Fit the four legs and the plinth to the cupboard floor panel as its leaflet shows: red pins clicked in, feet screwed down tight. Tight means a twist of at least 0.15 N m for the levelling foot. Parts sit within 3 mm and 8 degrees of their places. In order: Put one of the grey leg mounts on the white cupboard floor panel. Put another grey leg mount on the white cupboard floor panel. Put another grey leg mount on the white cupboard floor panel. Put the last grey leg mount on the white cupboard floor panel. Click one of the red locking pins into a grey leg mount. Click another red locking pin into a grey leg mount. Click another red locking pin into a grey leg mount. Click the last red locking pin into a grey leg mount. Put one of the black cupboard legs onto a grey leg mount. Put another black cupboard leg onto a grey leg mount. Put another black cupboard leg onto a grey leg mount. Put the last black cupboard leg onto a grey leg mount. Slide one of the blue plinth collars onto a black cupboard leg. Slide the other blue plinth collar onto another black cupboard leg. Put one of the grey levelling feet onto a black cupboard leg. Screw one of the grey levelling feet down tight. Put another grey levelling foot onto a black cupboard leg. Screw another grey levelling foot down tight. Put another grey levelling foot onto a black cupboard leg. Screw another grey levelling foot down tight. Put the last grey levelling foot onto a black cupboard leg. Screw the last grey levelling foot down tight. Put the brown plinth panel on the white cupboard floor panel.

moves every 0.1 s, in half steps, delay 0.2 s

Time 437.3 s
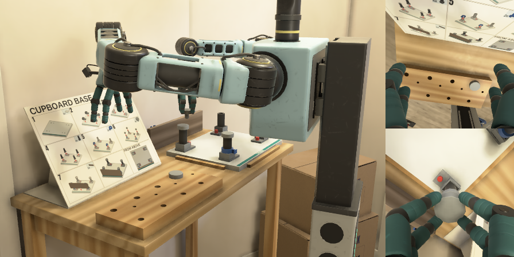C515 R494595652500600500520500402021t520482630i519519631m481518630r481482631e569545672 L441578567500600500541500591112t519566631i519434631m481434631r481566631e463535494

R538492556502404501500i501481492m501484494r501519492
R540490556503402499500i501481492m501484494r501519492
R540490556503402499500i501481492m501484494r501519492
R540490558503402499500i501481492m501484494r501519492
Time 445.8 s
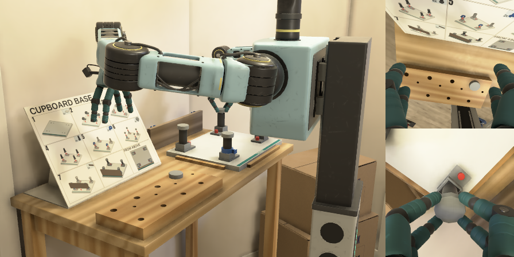C515 R529607708501600500401501489021t519482630i519519630m481518630r481482631e595546670 L441578567500600500541500591112t519566631i519434631m481434631r481566631e463535494

Ri503481492m503484494r503519492
Ri503481492m503484494r503519492
Ri503481492m503484494r503519492
Ri503481492m503484494r503519492
Rt499505499i502489496m502491497r502511496
R501498496502498501500t500501500i500499500m500499500r500501500
R501498496502494501500t500498500i500502500m500502500r500498500
R501500496500488500500t500496500i500504500m500504500r500496500
R501500498499466502500t499493500i500506500m500507500r500493500
R501500498500426500500t499492500i500507500m500508500r500492500
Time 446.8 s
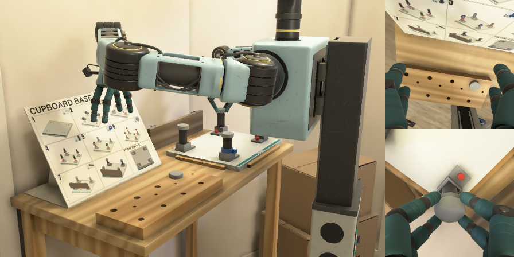C515 R529607708500600501401501487025t519480631i519521631m481520630r481480631e595546670 L441578567500600500541500591112t519566631i519434631m481434631r481566631e463535494

R501498498500390500500i500505500r500493500
R501496496500370500500t500498500i500502500m500503500r500497500
R501496496500364500500
R501498496500362500500m500499500r500501500
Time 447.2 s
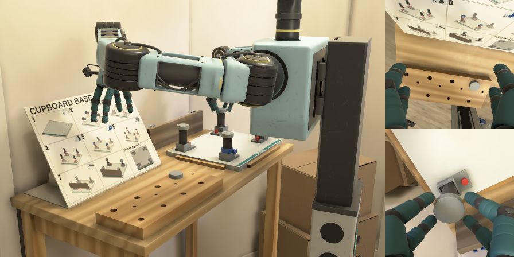C515 R528608708500600500418500443039t519472631i519527631m481528631r481472631e595546670 L441578567500600500541500591112t519566631i519434631m481434631r481566631e463535494

R501498496500362500500
R501498498500362500500
R501498498500362500500
R501498498500362500500
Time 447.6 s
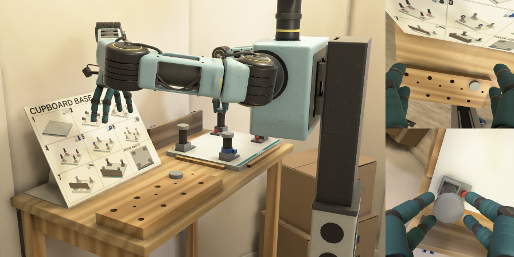C515 R529608708500600500488500401038t519473631i519527631m481527631r481473631e596546670 L441578567500600500541500591112t519566631i519434631m481434631r481566631e463535494

R501498496502362501500
R503498497502364501500
R503498497502364501500
R501498498500362500500
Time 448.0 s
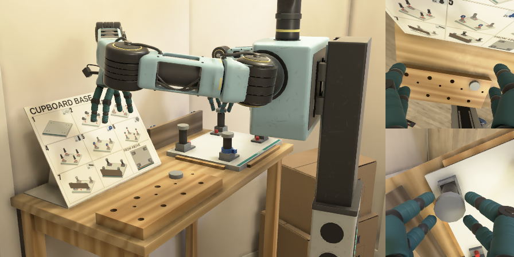C515 R528608708500600500566500425038t519473631i519527631m481527631r481473631e595546670 L441578567500600500541500591112t519566631i519434631m481434631r481566631e463535494

R501498498500362500500
R501498496500362500500
R501498496500362500500
R501498496500362500500
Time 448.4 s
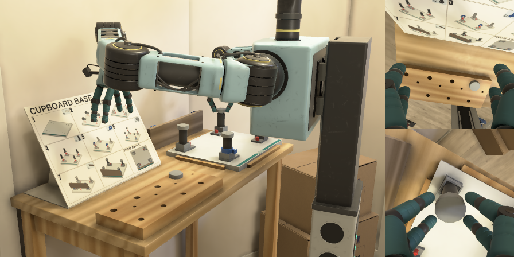C515 R528608708500600500600500500038t519473631i519527631m481527631r481473631e595547670 L441578567500600500541500591112t519566631i519434631m481434631r481566631e463535494

R501498498502362501500
R501498498502364501500
R501498498500364500500
R501498496500362500500
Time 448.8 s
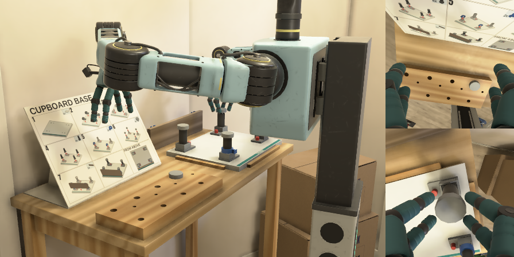C515 R528608708500600500566500575038t519473631i519527631m481527631r481473631e595547670 L441578567500600500541500591112t519566631i519434631m481434631r481566631e463535494

R501498496500384500500
R501498496500428500500
hold
R501498498500492500500
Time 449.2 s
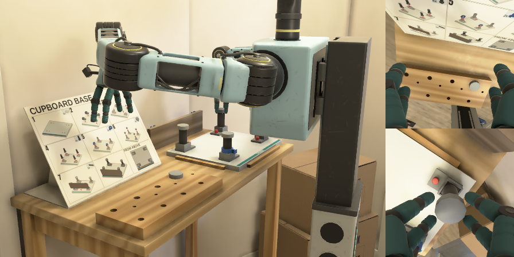C515 R529608708500600500495500600038t519473631i519527631m481527631r481473631e596547670 L441578567500600500541500591112t519566631i519434631m481434631r481566631e463535494

hold
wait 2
R501498496500502500500t500504500i500495500m500496500r500505500
hold
R501498496500506500500r500505500
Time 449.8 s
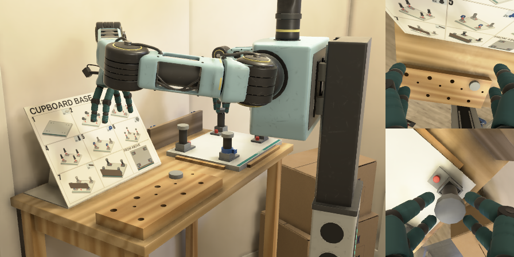C515 R528608708500600500488500599038t519473631i519527631m481527631r481473631e595547670 L441578567500600500541500591112t519566631i519434631m481434631r481566631e463535494

R501498498500516500500t500504500i500495500m500496500r500505500
R501498498500550500500t500504500i500496500r500505500
R501498498500588500500i500496500m500496500r500502500
R501498496502616501500t500504501i500501500m500501501r500499500
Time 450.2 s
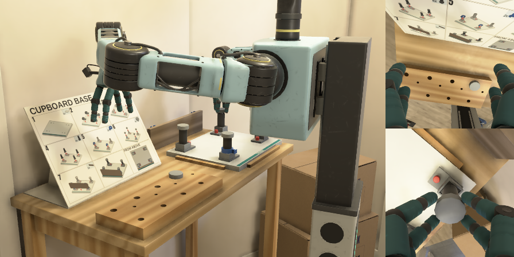C515 R528608708500600500492500600029t519477631i519523631m481523631r481478631e595547670 L441578567500600500541500591112t519566631i519434631m481434631r481566631e463535494

R501498496502626501500t500501500i500496499m500497500r500505499
R501498496500626500500t500506498i500489496m500489497r500513496
R501500496500626500500t500510496i500481493m500481493r500520493
R501498496500626500500t500511496i500480493m500479492r500521492
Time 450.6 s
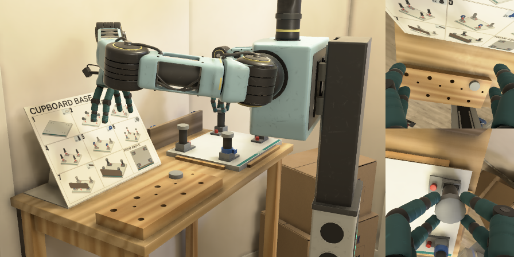C515 R528608708500600500551500586025t519480631i519522631m481523631r481478631e596547670 L441578567500600500541500591112t519566631i519434631m481434631r481566631e463535494

R501498496502628501500
R501498496500628500500i500483494m500481493
R501498496500628500500r500520492
R501498498500626500500
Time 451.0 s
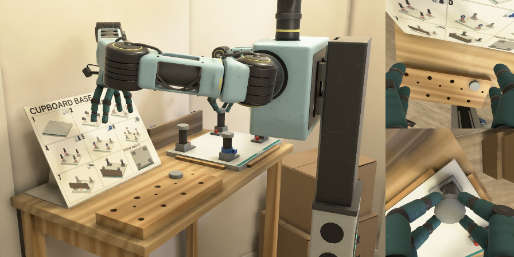C515 R528608708500600500597500526019t519483630i519518630m481521631r481480631e596547670 L441578567500600500541500591112t519566631i519434631m481434631r481566631e463535494

R501498498500626500500
R501498496500626500500
R501498496500628500500
R501498496500628500500
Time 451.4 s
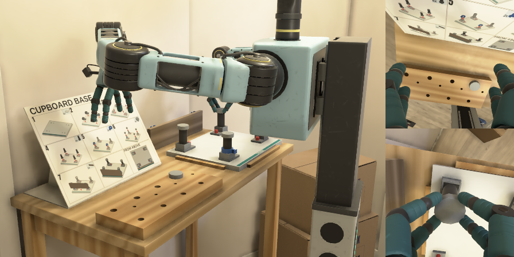C515 R529608708500600500587500451019t519483630i519518630m481521631r481480631e596547670 L441578567500600500541500591112t519566631i519434631m481434631r481566631e463535494

R501498496500628500500
R501498496500626500500
R501498496500626500500
R501498498500626500500
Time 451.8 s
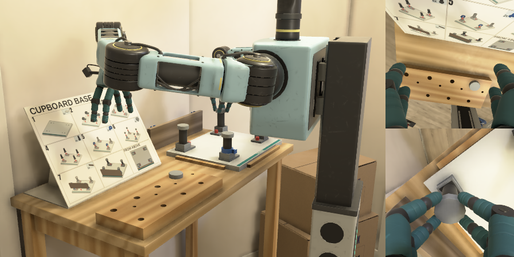C515 R529608708500600500527500404019t519483630i519518630m481521631r481480631e596547670 L441578567500600500541500591112t519566631i519434631m481434631r481566631e463535494

R501498498500628500500
R501498496500628500500
R501498496499628502500
R501498496499626502500
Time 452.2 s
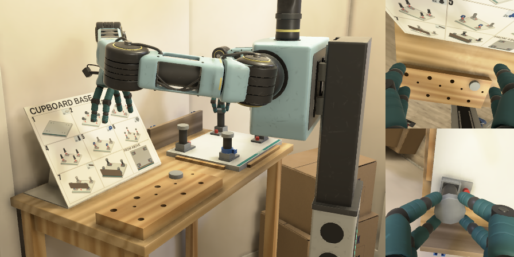C515 R529608708500600501452501412019t519483630i519518630m481521631r481480631e595547670 L441578567500600500541500591112t519566631i519434631m481434631r481566631e463535494

R501498496499620502500
R499498497500584500500
R499498497
R499498497500512500500
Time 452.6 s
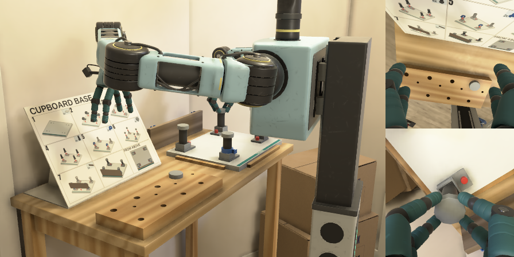C515 R529608708500600500404500471019t519483630i519518630m481521631r481480631e596547670 L441578567500600500541500591112t519566631i519434631m481434631r481566631e463535494

R501498496
hold
Rt499506498i500487496m500486495r500516495
Rt500502500i500496499m500495499r500505499
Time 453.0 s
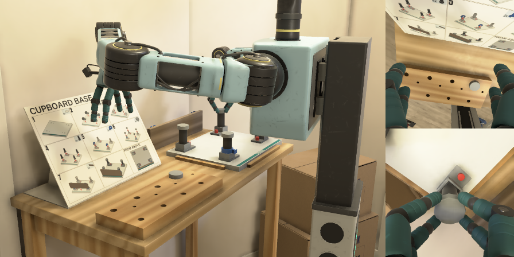C515 R529608708501600500401501489019t519483630i519518630m481521631r481480631e595548670 L441578567500600500541500591112t519566631i519434631m481434631r481566631e463535494

R501498498500496500500t500499500i500501500m500501500r500499500
R501498498500490500500t500497500i500503500m500503500r500497500
R501498498500480500500t500495500i500505500m500505500r500495500
R501498496500444500500t500492500i500507500m500507500r500494499
R501498496500404500500t499493500i500507500
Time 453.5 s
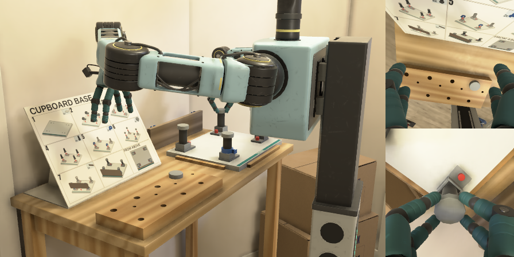C515 R529608708501600500401501487023t519481630i519520631m481522631r481478631e595548670 L441578567500600500541500591112t519566631i519434631m481434631r481566631e463535494

R501498496500374500500t499496501i500504500m500502500
R501498498500364500500r500499500
R501498498500362500500m500499500
R501498496500362500500
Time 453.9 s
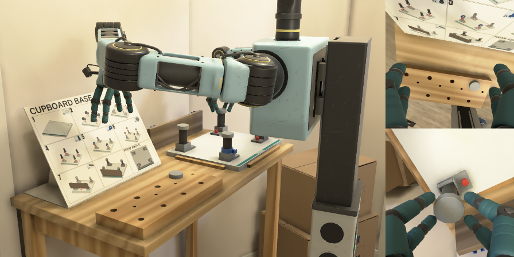C515 R529608708500600500419500442038t519473631i519527631m481528631r481473631e595548670 L441578567500600500541500591112t519566631i519434631m481434631r481566631e463535494

R501498496500362500500r500501500
R501498496500362500500
R501498498500362500500
R501498498500364500500
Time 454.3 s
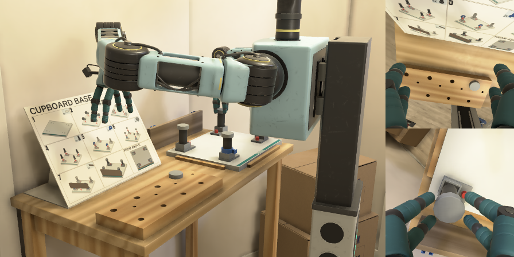C515 R529608708500600500490500401038t518473631i519527631m481528631r481472631e595548670 L441578567500600500541500591112t519566631i519434631m481434631r481566631e463535494

R501498496500364500500
R501498496500364500500
R501498496500362500500
R501498498500362500500
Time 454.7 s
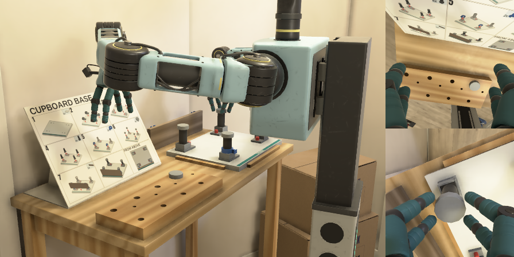C515 R528608708500600500567500426038t518473631i519527631m481528631r481473631e595548670 L441578567500600500541500591112t519566631i519434631m481434631r481566631e463535494

R501498498500362500500
R501498496500362500500
R501498496500362500500
R501498496499362502500
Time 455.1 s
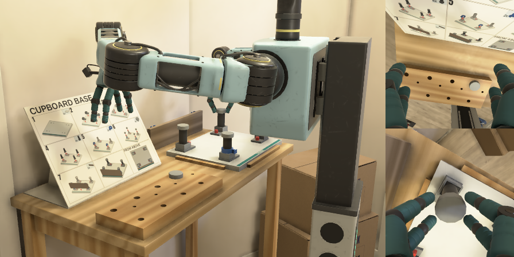C515 R528608708501600500600499501038t518473631i519527631m481528631r481473631e595548670 L441578567500600500541500591112t519566631i519434631m481434631r481566631e463535494

R501498498499364502500
R503498499500364500500
R503498499500362500500
R501498496500370500500
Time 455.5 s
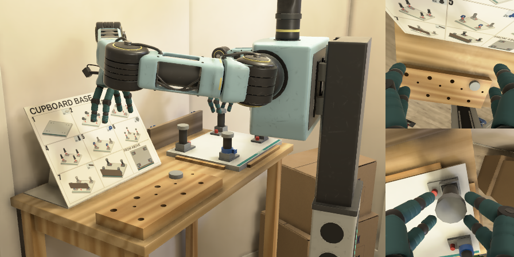C515 R528608708500600500565500576038t518473631i519527631m481528631r481473631e595548670 L441578567500600500541500591112t519566631i519434631m481434631r481566631e463535494

R501498496500410500500
R501498496500454500500
hold
hold
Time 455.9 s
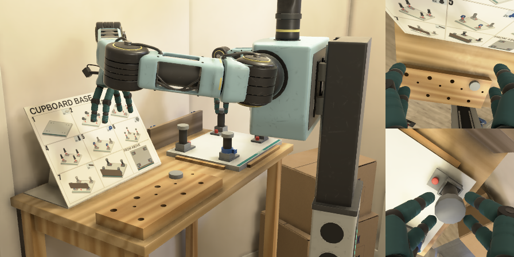C515 R529608708500600500495500600038t518473631i519527631m481528631r481473631e596548670 L441578567500600500541500591112t519566631i519434631m481434631r481566631e463535494

hold
Rt500506500i500495500m500495500r500504500
R501498498500502500500
R501498498500506500500t500506500m500495500r500504500
R501498496500516500500t500506500i500495500m500495500r500504500
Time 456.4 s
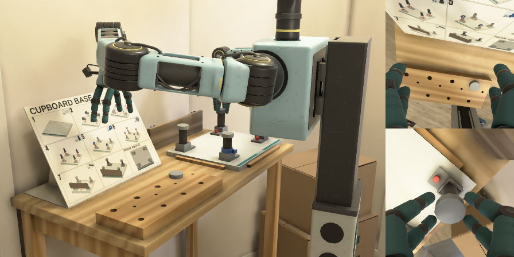C515 R529608708500600500489500599036t518474631i519527631m481527631r481473631e595548670 L441578567500600500541500591112t519566631i519434631m481434631r481566631e463535494

R501498496502550501500t500506499i500496500m500495500r500504500
R501498496502588501500t500501499i500496500m500501500r500504500
R501498498502616501500t500503499m500496499r500502500
R501498498500626500500t500508497i500490496m500488496r500509497
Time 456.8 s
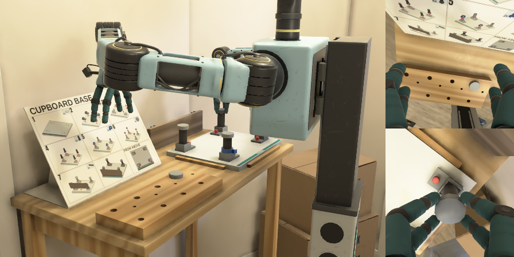C515 R528608708500600500500500600025t518481632i519521631m481523631r481478631e595548670 L441578567500600500541500591112t519566631i519434631m481434631r481566631e463535494

R501498496500626500500t500513496i500483494m500480493r500516494
R501498496500626500500t500514495i500481492m500478492r500519493
R501498496502626501500i500482493
R501498496502628501500
